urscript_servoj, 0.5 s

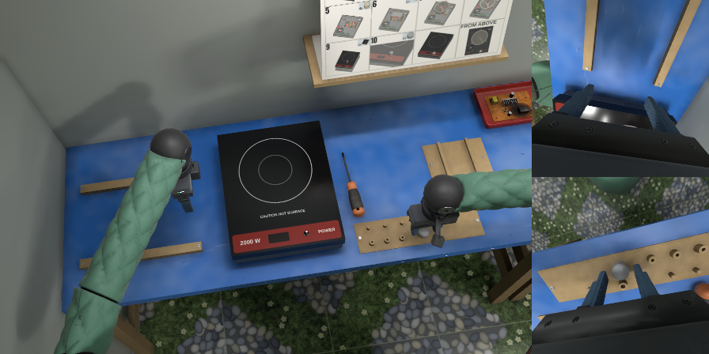R joints 58 50 -87 125 -120 84 -97, 551 -163 33, 0 0 -100, 13 99 0, 46. L joints 52 55 -54 100 69 -95 120, 774 398 152, 0 0 -100, 99 -13 0, 90. Torso joints 767. Base. Camera 105 317 1415, 46 -8 -89, -26 -96 -5
servoj([1.0036, 0.8775, -1.5181, 2.1761, -2.0993, 1.4593, -1.6965]) # right
rq_move(149) # right
servoj([0.9041, 0.9638, -0.9511, 1.7460, 1.2130, -1.6668, 2.0926]) # left
rq_move(47) # left
set_torso([0.767])
set_base([0.000, 0.000, 0.0000])

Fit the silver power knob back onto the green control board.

servoj([0.9887, 0.8727, -1.5275, 2.1601, -2.1179, 1.4432, -1.7016]) # right
rq_move(242) # right
set_base([0.000, 0.000, -0.0001])
